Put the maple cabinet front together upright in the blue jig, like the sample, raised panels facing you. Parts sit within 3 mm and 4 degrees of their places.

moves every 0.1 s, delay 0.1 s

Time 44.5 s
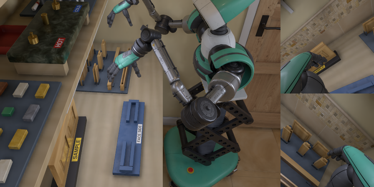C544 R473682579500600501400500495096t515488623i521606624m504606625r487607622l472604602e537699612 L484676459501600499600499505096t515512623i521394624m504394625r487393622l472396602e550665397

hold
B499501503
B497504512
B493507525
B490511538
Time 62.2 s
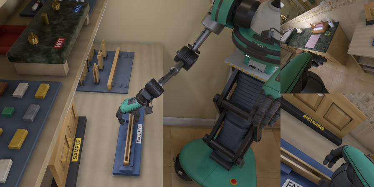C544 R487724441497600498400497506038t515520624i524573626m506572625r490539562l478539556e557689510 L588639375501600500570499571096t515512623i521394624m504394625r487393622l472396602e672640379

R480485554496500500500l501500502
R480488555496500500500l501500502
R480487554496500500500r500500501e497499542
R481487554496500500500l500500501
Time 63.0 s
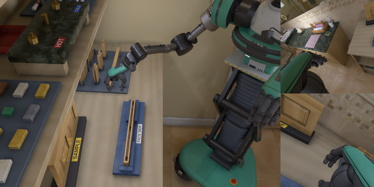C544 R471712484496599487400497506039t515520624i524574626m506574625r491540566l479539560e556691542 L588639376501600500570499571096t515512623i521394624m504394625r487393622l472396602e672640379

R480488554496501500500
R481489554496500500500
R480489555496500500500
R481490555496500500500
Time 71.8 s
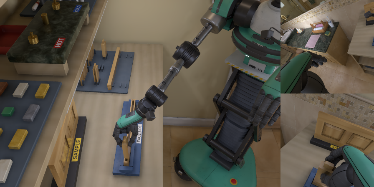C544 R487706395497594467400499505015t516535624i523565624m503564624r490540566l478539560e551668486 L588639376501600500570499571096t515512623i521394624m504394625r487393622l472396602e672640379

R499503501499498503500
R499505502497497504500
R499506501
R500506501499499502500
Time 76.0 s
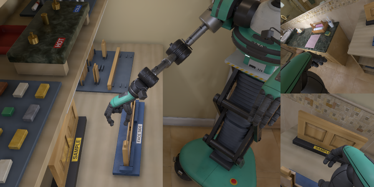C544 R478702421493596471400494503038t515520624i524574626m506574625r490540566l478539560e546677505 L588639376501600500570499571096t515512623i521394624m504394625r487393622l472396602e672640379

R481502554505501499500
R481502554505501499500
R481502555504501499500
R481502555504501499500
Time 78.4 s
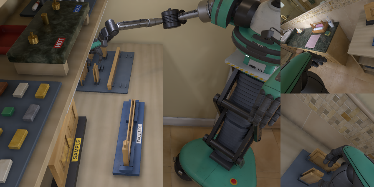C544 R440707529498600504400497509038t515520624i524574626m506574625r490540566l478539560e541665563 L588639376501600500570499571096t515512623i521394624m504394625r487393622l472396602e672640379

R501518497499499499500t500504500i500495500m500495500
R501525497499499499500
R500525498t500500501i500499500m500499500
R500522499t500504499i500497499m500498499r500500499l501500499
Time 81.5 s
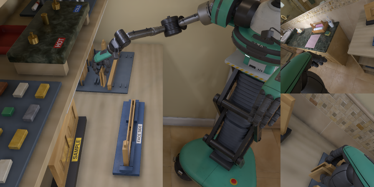C544 R454705501498600502400498508015t516533624i523563624m504563623r490540566l478539560e542671555 L588639376501600500570499571096t515512623i521394624m504394625r487393622l472396602e672640379

R526494449
R526495450500499500500
R526498449
R526499449
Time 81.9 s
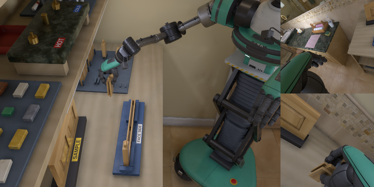C544 R466702478498600502400498507015t516533624i523563624m504563623r490540566l478539560e540674544 L588639376501600500570499571096t515512623i521394624m504394625r487393622l472396602e672640379

R527501449
R527503450
R526505450
R525504451
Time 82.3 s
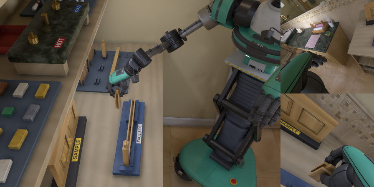C544 R476703460498600502400498507015t516533624i523563624m504563623r490540566l478539560e541677530 L588639376501600500570499571096t515512623i521394624m504394625r487393622l472396602e672640379

R523504455499499500500
R521504460
R517503468e504497476
R513502476
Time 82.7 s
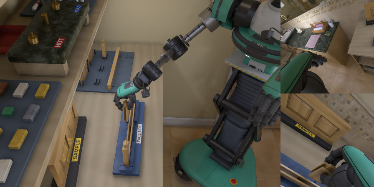C544 R486705440498600501400498506015t516533624i523563624m504563623r490540566l478539560e543678515 L588639376501600500570499571096t515512623i521394624m504394625r487393622l472396602e672640379

R507500487
R503501495
hold
hold
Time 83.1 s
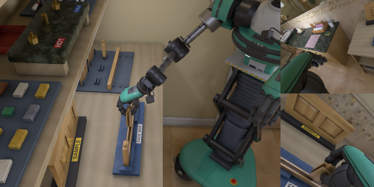C544 R489706435498600501400498506015t516533624i523563624m504563623r490540566l478539560e544677510 L588639376501600500570499571096t515512623i521394624m504394625r487393622l472396602e672640379

hold
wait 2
R501501501499498499500
R501504501498496499500
R501505501497495499500
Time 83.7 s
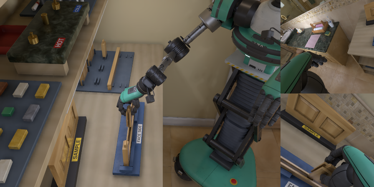C544 R489706435499600500400499504015t516533624i523563624m504563623r490540566l478539560e544678511 L588639376501600500570499571096t515512623i521394624m504394625r487393622l472396602e672640379

R501506501498497499500
R501506501
R500506500
R500505499
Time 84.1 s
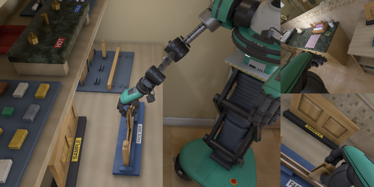C544 R489709435500600498400500501015t516533624i523563624m504563623r490540566l478539560e545679513 L588639376501600500570499571096t515512623i521394624m504394625r487393622l472396602e672640379

R500505500
R500506501
R500506501
R500505500
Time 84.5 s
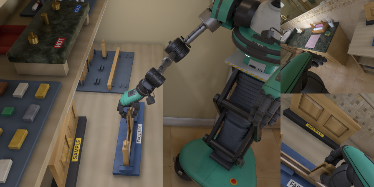C544 R489711435500600498400500501015t516533624i523563624m504563623r490540566l478539560e545680513 L588639376501600500570499571096t515512623i521394624m504394625r487393622l472396602e672640379

R500503500
R500503500
R500502500
R500502500
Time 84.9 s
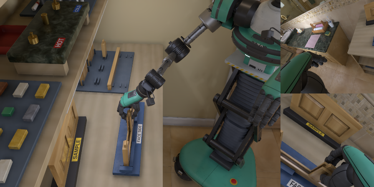C544 R489713435500600498400500501015t516533624i523563624m504563623r490540566l478539560e546680514 L588639376501600500570499571096t515512623i521394624m504394625r487393622l472396602e672640379

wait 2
Rt501513496i500495498m500495498
R500499500t500504499i500498499m500498499
Rt500499500i500501500m500501500
Rt500498500i500501500m500501500
Rt500498500i500502500m500502500
R500497500t500498500i500503500m500502500
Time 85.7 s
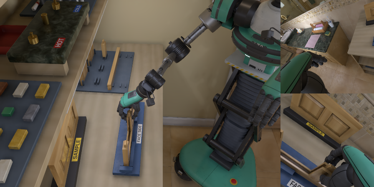C544 R489713435500600498400500501018t516532624i523565624m503564623r490540566l478539560e546680514 L588639376501600500570499571096t515512623i521394624m504394625r487393622l472396602e672640379

R501485500t500492500i500507501m500507501
R501470502t500490500i500508501m501508501
R502460513501500500500t499492500i500505501m502506501
R505459526502500500500m502503501
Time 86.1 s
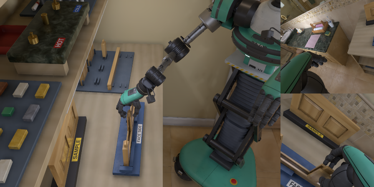C544 R489707435500600498400500501031t516524624i523571625m504570624r490540566l478539560e545679513 L588639376501600500570499571096t515512623i521394624m504394625r487393622l472396602e672640379

R507465540503501500500t499498500i501501500
R508472548504501499500m501501501
R508476552505501499500
R508476552505500499500e494495538
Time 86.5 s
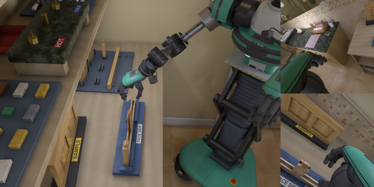C544 R492693449500600501400500502038t515520624i524574625m506573625r490540566l478539560e542678522 L588639376501600500570499571096t515512623i521394624m504394625r487393622l472396602e672640379

R508477552504500499500
R506479553504501499500
R502483555505501500500
R498486556505501500500
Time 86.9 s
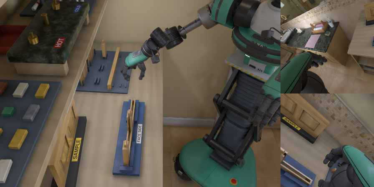C544 R494684470500600506400500502039t515520624i524574625m506574625r490540566l478539560e540676537 L588639376501600500570499571096t515512623i521394624m504394625r487393622l472396602e672640379

R494491557505501499500
R491495556505501499500
R487499556505501499500
R484502555504501500500
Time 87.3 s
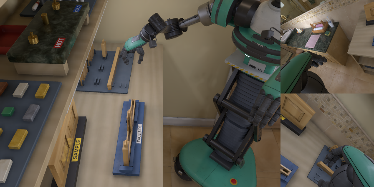C544 R493679490500599512400500503039t515520624i524574625m506574625r490540566l478539560e543673555 L588639376501600500570499571096t515512623i521394624m504394625r487393622l472396602e672640379

R482505553504500500500
R480508552504500500500
R478510551505501500500
R477512551504501500500
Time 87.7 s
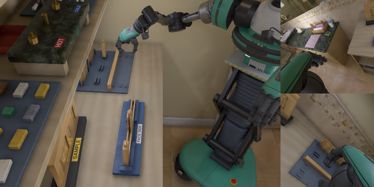C544 R486680512501598517400500503039t515520624i524574625m506574625r490540566l478539560e550672568 L588639376501600500570499571096t515512623i521394624m504394625r487393622l472396602e672640379

R476513549504501500500
R475515549504501500500
R473516548504501501500
R473517547504501501500e508498509
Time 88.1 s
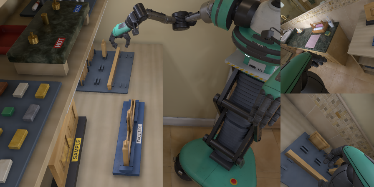C544 R475686535501597523400500505039t515520624i524574625m506574625r490540566l478539560e557674574 L588639376501600500570499571096t515512623i521394624m504394625r487393622l472396602e672640379

R473517547504501501500
R473517546504500501500
R473517546503500500500
R473517546504501500500
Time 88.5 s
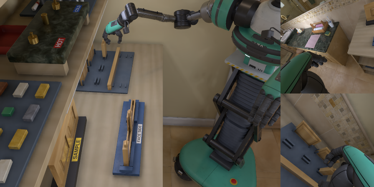C544 R465691552501596528400499506039t515520624i524574625m506574625r490540566l478539560e559673576 L588638376501600500570499571096t515512623i521394624m504394625r487393622l472396602e672640379

R472517546504501501500
R473517545504501501500
R475516541503500501500e491489501
R478513536503500501500
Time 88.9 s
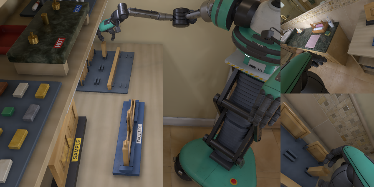C544 R453699574502594533400500507039t515520624i524574625m506574625r490540566l478539560e556670577 L588639376501600500570499571096t515512623i521394624m504394625r487393622l472396602e672640379

R482511529
R486508522502501501500
R492504512
hold
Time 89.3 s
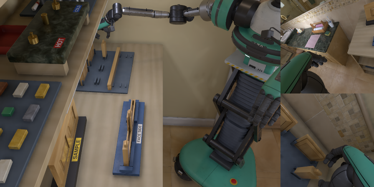C544 R446703585502593535400499507039t515520624i524574625m506574625r490540566l478539560e552666576 L588638376501600500570499571096t515512623i521394624m504394625r487393622l472396602e672640379

R500499500
hold
R500500500
R500506500t500505500i500496500m500495500
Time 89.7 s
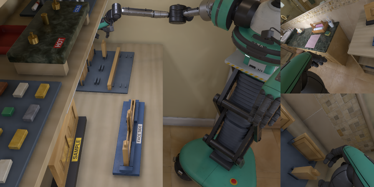C544 R444704588501593536400498507039t515520624i524574625m506574625r490540566l478539560e552665576 L588639376501600500570499571096t515512623i521394624m504394625r487393622l472396602e672640379

R501516499500499500500
R502525499
R501529500t500501500i500501500m500499500
R500527501t501507499i499497500m500497499r500500499l501500499
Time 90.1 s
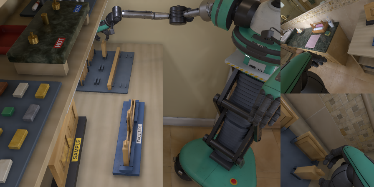C544 R445708587501593536400498507031t515524624i524571625m506569625r490540566l478539560e552667575 L588639376501600500570499571096t515512623i521394624m504394625r487393622l472396602e672640379

R500522500t500499500i500501500m500499500r500501500l501500500
R500515500t500506499i500497500m500496499r500500499l500500499
R500508500t499498501m500501501r500500501l500500501
R500503500i500498500
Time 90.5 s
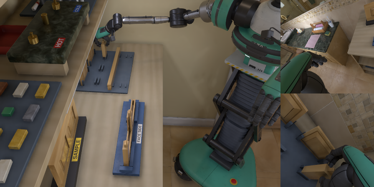C544 R445719588501593536400499506027t515527624i524570625m506567625r490541566l479539559e553670573 L588639376501600500570499571096t515512623i521394624m504394625r487393622l472396602e672640379

hold
Rm500501500
Rt500499500
hold
Rt501509500i498496500m498495500
Rt502516497i498492498m498492497
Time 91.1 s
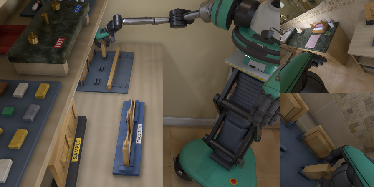C544 R445720588501593536400498506028t515525625i524568625m506568626r490540566l479539560e553670573 L588639376501600500570499571096t515512623i521394624m504394625r487393622l472396602e672640379

Rt502517496i499492498m498492497
Rt503519494i499492497m500492496
Rt502519493i500492497m500492496
Rt501519493
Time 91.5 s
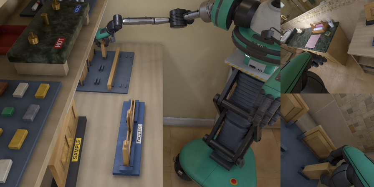C544 R445720588501593536400499506015t516534624i523564624m504563624r490540566l479539560e553670573 L588638376501600500570499571096t515512623i521394624m504394625r487393622l472396602e672640379

hold
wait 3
R501485499500499500500
R502472496500496500500
R505469489500490500500
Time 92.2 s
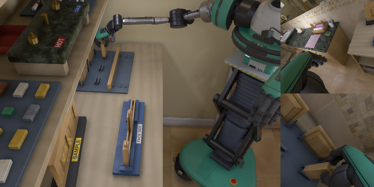C544 R445720588501593536400499506015t516534624i523564624m504564624r490540566l479539560e553670574 L588639376501600500570499571096t515512623i521394624m504394625r487393622l472396602e672640379

R510479481500484500500
R512488476500481500500
R512492476500480500500e515503510
R511495476500480500500e514502509
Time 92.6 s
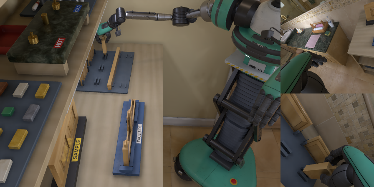C544 R448709581494593536401499487015t516534624i523564624m504564624r490540566l479539560e558670578 L588639376501600500570499571096t515512623i521394624m504394625r487393622l472396602e672640379

R511495476500480500500i499493497
R511496475500480500500
R511495475500480500500
R511495476500480500500
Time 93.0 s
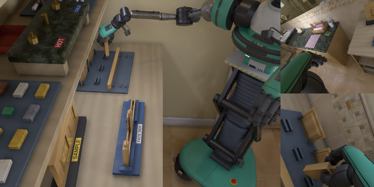C544 R452707571484593534408499460015t516535624i523565624m504564624r490540566l479539560e563671581 L588639376501600500570499571096t515512623i521394624m504394625r487393622l472396602e672640379

R511496476500480500500
R511496476500479500500
R511495476500480500500
R511495476500480500500
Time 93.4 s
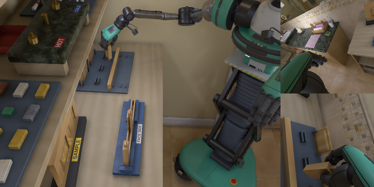C544 R456705561475593529423499436015t516535624i523565624m504564624r490540566l479539560e565671582 L588639376501600500570499571096t515512623i521394624m504394625r487393622l472396602e672640379

R511496476500480500500
R511496476500480500500
R511496477500480499500
R511496477500480499500
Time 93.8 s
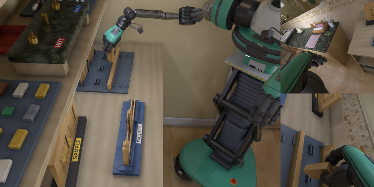C544 R460704551468592521444500417015t516535624i523565624m504564624r490540566l479539560e566671583 L588639376501600500570499571096t515512623i521394624m504394625r487393622l472396602e672640379

R511497476500480500500
R511497476499480500500e495495500
R510497476500479500500
R510497477500480500500
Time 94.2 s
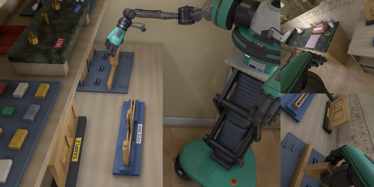C544 R465703541464592512469500405015t516535624i523565624m504564624r490540566l479539560e565670583 L588639376501600500570499571096t515512623i521394624m504394625r487393622l472396602e672640379

R510498476500480500500
R510498476500480499500
R510499477500480499500
R510499477500480500500
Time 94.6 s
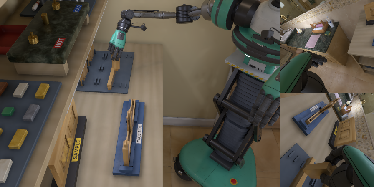C544 R469702531462593502497501400015t516535624i523565624m504564624r490540566l479539560e561668582 L588639376501600500570499571096t515512623i521394624m504394625r487393622l472396602e672640379

R510499476500480500500
R510499476500480500500
R510499477500480499500
R510500477500480500500
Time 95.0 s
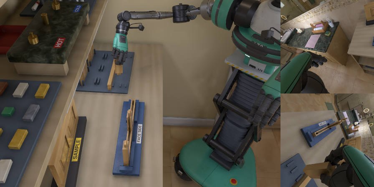C544 R473702521464593492525502403015t516535624i523565624m504564624r490540566l479539560e556666579 L588639376501600500570499571096t515512623i521394624m504394625r487393622l472396602e672640379

R509500477501480500500e484488493
R510501476501480500500e483487492
R509500476500480499500
R510500476500480499500
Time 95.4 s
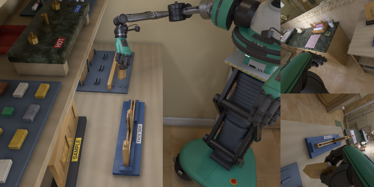C544 R477703512467593485548503412015t516535624i523565624m504564624r490540566l479539560e549661576 L588639376501600500570499571096t515512623i521394624m504394625r487393622l472396602e672640379

R509500476500480500500
R510501476500480500500
R510502475500480499500
R509502475501480499500
